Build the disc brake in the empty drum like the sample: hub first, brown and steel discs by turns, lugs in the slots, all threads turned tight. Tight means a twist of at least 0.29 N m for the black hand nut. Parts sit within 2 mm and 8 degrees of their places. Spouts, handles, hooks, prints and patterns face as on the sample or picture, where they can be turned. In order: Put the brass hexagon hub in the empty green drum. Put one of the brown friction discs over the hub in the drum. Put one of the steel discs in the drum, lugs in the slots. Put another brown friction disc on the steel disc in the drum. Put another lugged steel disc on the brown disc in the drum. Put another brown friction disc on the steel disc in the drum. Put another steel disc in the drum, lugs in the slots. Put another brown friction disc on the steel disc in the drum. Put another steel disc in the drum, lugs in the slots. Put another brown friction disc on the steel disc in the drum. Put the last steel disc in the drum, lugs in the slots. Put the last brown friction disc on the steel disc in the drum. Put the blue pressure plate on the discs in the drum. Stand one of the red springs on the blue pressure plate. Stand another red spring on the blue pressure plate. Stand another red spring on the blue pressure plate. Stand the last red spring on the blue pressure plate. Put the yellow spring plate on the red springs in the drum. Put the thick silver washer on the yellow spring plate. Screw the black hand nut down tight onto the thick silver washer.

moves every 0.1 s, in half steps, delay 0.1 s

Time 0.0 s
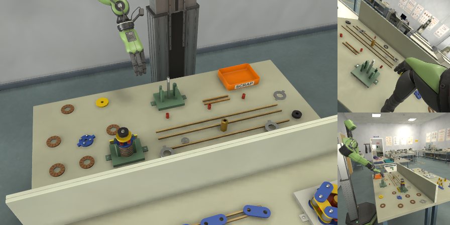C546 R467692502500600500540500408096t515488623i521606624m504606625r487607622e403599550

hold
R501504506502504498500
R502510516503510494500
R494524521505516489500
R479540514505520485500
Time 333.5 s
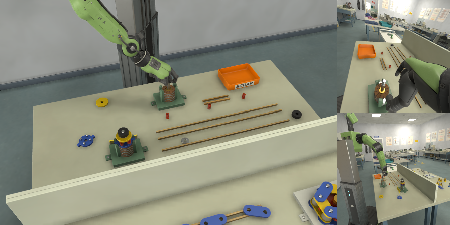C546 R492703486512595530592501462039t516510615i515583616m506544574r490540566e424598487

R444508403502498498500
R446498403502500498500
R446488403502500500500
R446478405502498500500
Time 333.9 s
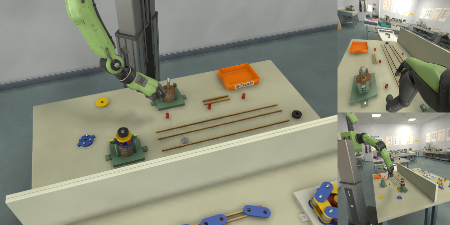C546 R481703465513594532593500463039t516510615i515583616m506544574r490540566e428595480

R447470407
R449462409
R451452410502500498500
R456444416
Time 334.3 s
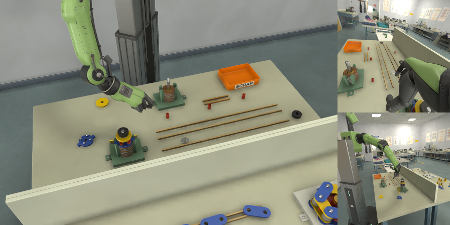C546 R470697446513593534593500464039t516510615i515583616m506544574r490540566e433592474

R458436420502498500500
R461430426
R463428435502498500500
R470432445
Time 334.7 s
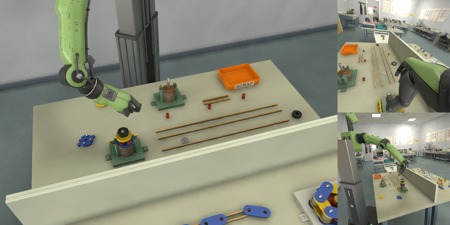C546 R461683430513593535594500465039t516510615i515583616m506544574r490540566e438590469

R478446462
R486462475
R493480489
hold
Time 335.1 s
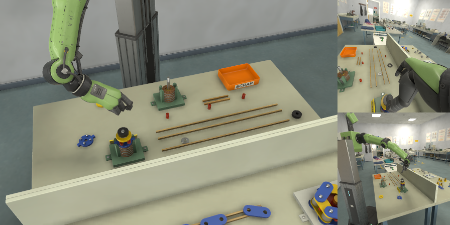C546 R457673422513593536594500465039t516510615i515583616m506544574r490540566e441588467

hold
hold
B500500496
B500500482
R498500502 B500500463
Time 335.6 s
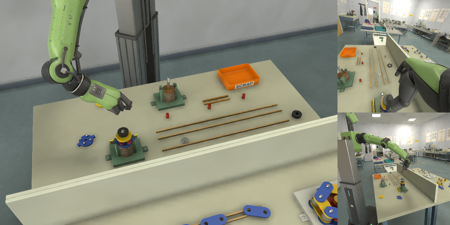C546 R456673422513593536594500465039t516510615i515583616m506544574r490540566e441587466

R494500503 B500500446
B500500437
B500500435
B500500440
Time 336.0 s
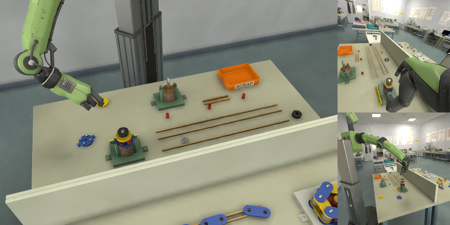C546 R432673429518593533587500451039t516510615i515583616m506544574r490540566e426587474

B500500453
B500500471
hold
R506500497
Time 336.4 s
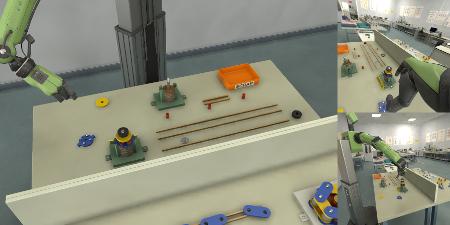C546 R414673437523593530581500441039t516510615i515583616m506544574r490540566e411588483

hold
hold
hold
R498498502
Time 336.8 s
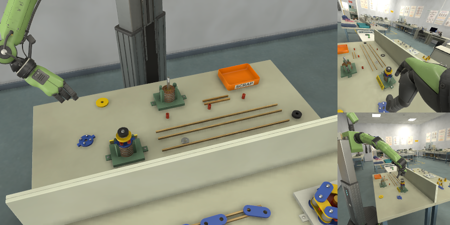C546 R415673436522593531581500441039t516510615i515583616m506544574r490540566e411587483

hold
hold
hold
R500502500
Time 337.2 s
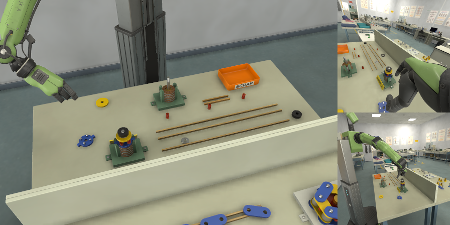C546 R415673436522593531581500441039t516510615i515583616m506544574r490540566e411587483

R500508500e500508500
R500518502e500518500
R500530500e500530500
R500540500e500540500
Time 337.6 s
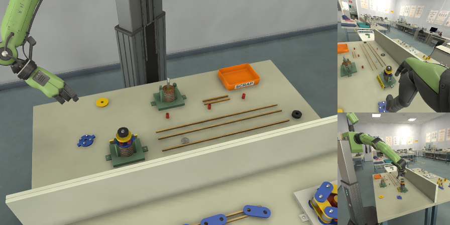C546 R415675436522593531581500441039t516510615i515583616m506544574r490540566e411589483

R500550498e500546500
R500556500e498548502
R500556500e498548502
R500552500e498548502
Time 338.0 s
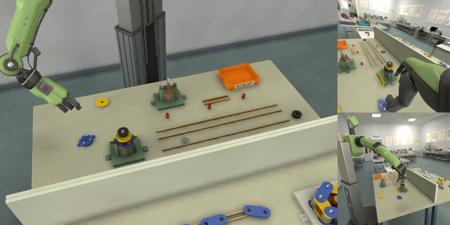C546 R415686437522593530581500441039t516510615i515583616m506544574r490540566e411598483

R500548498e500546500
R500550498e500548500
R498548498e500546500
R498548498e500548500
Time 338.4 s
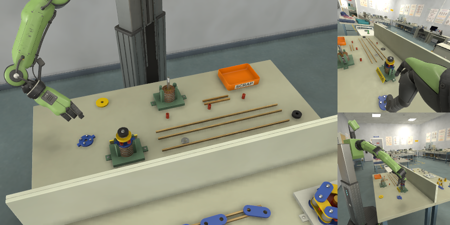C546 R415696436522593530580500441039t516510615i515583616m506544574r490540566e411608484

R498548498e500546500
R500550498e500546500
R500548498e500546500
R500548498e500546500
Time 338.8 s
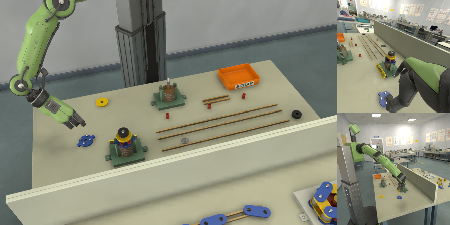C546 R415706436522593530580500441039t516510615i515583616m506544574r490540566e411618484

R500548498e500546500
R500550500e500548500
R500548500e500546500
R498548500e500548500
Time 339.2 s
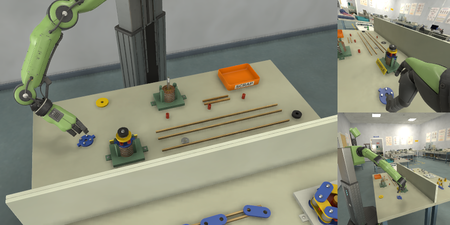C546 R415716436522593530581500441039t516510615i515583616m506544574r490540566e411628483

R498544498e500546500
R500538498e502546498
R500526498e502532498
R500512500e500516498
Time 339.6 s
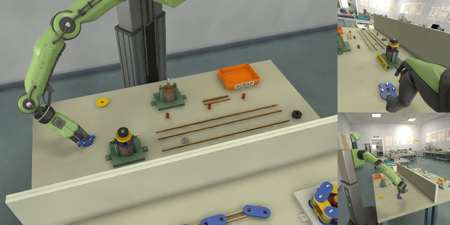C546 R415724436522593531581500441039t516510615i515583616m506544574r490540566e411638483

hold
hold
R502510504498502500500
R500518504498506500500
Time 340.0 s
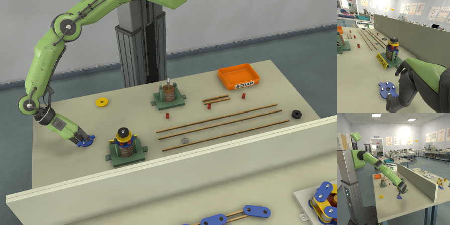C546 R415725436522593531581500441039t516510615i515583616m506544574r490540566e411640483

R500514502
hold
hold
hold
hold
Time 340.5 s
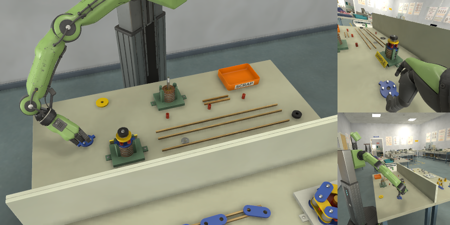C546 R415727437523593529579500439039t516510615i515583616m506544574r490540566e411641484

R507514507504506498500
R512526515506512495500
R512534517506516497500
R509534511502516500500
